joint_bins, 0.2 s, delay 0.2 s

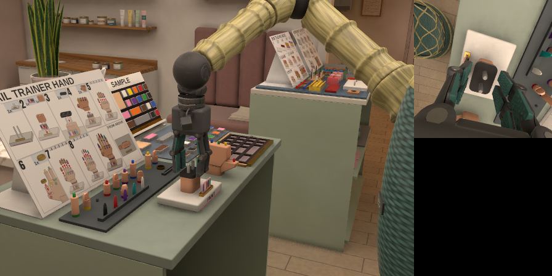R joints 132 34 54 117 -62 -68 -13, 629 -90 85, 0 0 -100, 98 -18 0, 50. Torso joints 508. Camera 367 899 481, 21 -93 -30, -97 -23 2

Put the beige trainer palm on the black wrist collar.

133 128 130 126 134 123 125 113 128
